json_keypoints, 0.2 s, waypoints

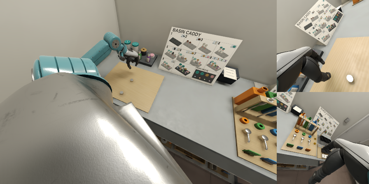R 461 -391 261, 0 -1 -100, 100 0 0, 96, tips 15 -12 123, 21 106 124, 4 106 125. L 368 509 108, 0 0 -100, -100 -4 0, 20, tips 15 -22 124, 16 -71 125, 6 -44 74. Base. Camera 106 59 537, 32 47 -82, 83 -56 0
{"right": {"points": [460.4, -390.8, 381.3, 402.6, -391.5, 261.3, 518.6, -391.3, 261.4], "thumb": [15.0, -12.0, 123.1], "index": [21.2, 105.6, 124.3], "middle": [4.0, 106.3, 125.3]}, "left": {"points": [368.4, 508.0, 227.8, 348.3, 507.8, 107.8, 388.6, 509.2, 107.8], "thumb": [15.1, -22.2, 124.2], "index": [15.5, -71.4, 125.1], "middle": [6.1, -43.6, 74.1]}, "base": [0.0, 0.0, 0.000]}

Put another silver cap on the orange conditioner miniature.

{"left": {"points": [339.7, 481.7, 201.4, 319.3, 481.4, 81.4, 359.7, 481.9, 81.4], "thumb": [15.2, -21.8, 124.2], "index": [15.5, -71.5, 125.0], "middle": [6.6, -43.5, 74.3]}, "base": [-0.1, 0.2, 0.000]}
